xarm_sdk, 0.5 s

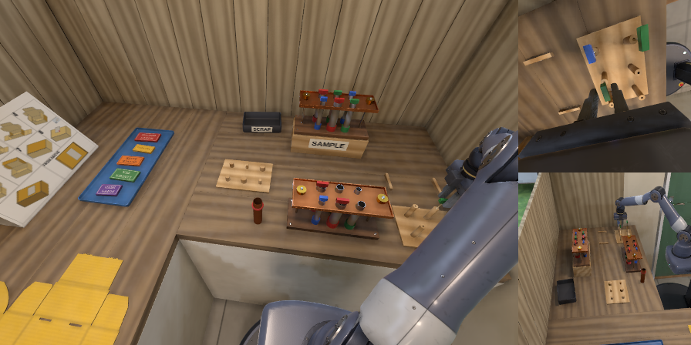R 517 -342 121, 0 0 -100, -100 -3 0, 26. Base. Camera 19 165 702, 66 11 -74, 17 -99 0
arm.set_servo_cartesian([516.7, -341.8, 121.0, 179.8, 0.0, -88.4])
arm.set_gripper_position(201)
base.move(0.0, 0.0, 0.0)

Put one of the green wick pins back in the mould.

arm.set_servo_cartesian([517.6, -342.0, 121.5, 180.0, -0.1, -88.4])
arm.set_gripper_position(54)
base.move(0.0, 0.2, 0.0)
